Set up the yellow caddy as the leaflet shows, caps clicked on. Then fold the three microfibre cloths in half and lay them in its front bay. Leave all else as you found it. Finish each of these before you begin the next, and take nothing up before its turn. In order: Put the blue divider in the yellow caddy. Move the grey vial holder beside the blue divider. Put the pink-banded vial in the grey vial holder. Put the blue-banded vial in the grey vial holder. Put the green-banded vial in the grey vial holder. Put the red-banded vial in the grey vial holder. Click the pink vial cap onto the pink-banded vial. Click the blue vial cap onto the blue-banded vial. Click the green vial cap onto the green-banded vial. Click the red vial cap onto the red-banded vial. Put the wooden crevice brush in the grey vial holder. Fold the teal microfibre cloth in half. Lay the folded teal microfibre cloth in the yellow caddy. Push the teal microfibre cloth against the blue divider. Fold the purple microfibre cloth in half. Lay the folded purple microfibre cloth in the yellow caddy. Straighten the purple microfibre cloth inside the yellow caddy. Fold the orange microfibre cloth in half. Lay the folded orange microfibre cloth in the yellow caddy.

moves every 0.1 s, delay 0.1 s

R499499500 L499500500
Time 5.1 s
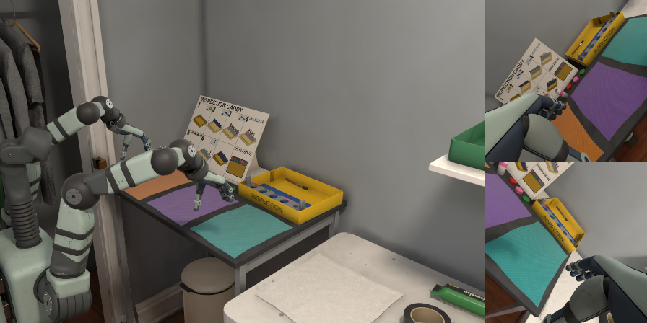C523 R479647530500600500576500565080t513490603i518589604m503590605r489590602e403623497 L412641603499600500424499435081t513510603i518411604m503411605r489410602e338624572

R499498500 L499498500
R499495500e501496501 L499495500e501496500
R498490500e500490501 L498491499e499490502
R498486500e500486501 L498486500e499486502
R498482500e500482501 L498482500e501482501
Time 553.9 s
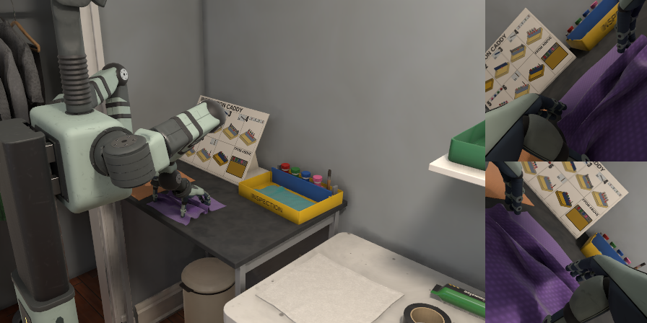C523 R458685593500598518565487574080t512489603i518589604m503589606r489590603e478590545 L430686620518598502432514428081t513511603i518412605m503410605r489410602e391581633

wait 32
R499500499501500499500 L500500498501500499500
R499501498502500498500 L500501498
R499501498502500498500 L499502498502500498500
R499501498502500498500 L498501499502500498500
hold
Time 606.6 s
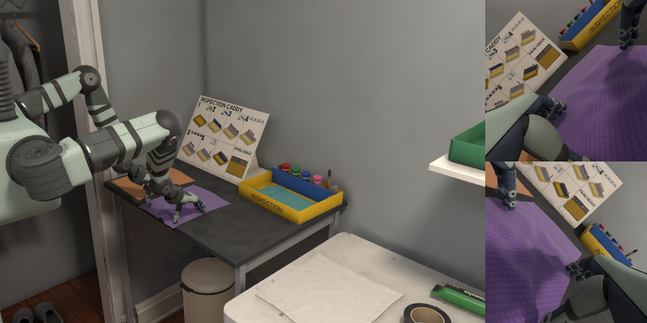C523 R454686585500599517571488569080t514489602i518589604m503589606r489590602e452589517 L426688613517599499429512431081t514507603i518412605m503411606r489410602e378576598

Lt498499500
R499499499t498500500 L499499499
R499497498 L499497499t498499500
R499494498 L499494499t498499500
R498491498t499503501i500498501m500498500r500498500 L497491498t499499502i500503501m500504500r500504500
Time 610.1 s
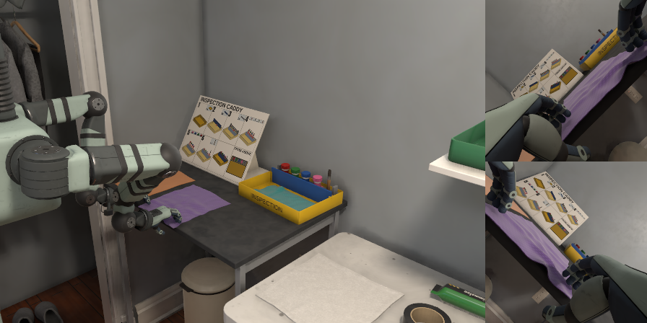C523 R440690572528585544562449560043t513515604i517573606m503568605r490571602e450612518 L411691601545585528439552440050t513492605i517430606m503429605r490429602e379598601

R504499503i500498499 L504500503
R504499502t500496500i500498500 L505500503
R503500502 L504500503
R503500502 L504500503
L503500502
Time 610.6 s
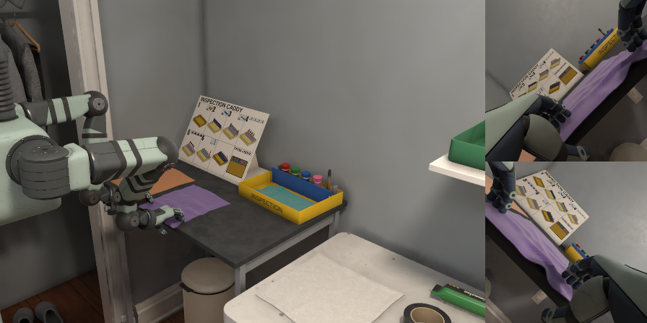C523 R442691574528585544562449560050t512508605i517571606m503570605r490571602e448608521 L413692603545585527439552440050t513492605i517430606m503429605r490429602e380597600

R500499500
hold
hold
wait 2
R499500499
R499501499 L499501499
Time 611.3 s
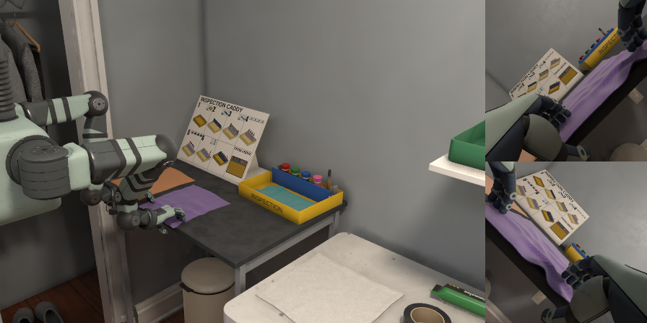C523 R443691575528585544562449560050t512508605i517571606m503570605r490571602e447607522 L414692603545585528439552440050t513492605i517430606m503429605r490429602e381597600

R499502499 L499502499
L500502499
R499501499
hold
L500500499
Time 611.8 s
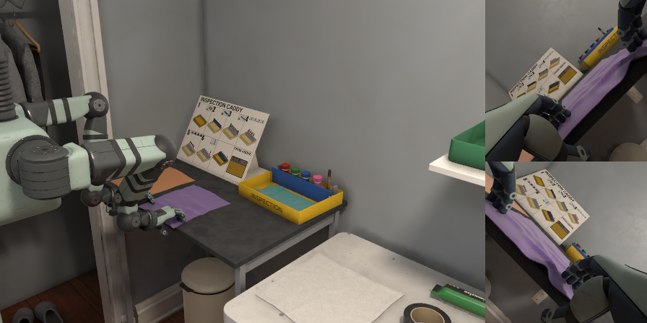C523 R443692575528585544562448559050t512508605i517571606m503571605r490571602e446608523 L414693603545585528439552440050t513492605i517430606m503429605r490429602e381598600

R499501499 L500501499
hold
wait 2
R499500498 L499500499
R498500498m500499501 L498500497m500501501
R496500497 L497500496
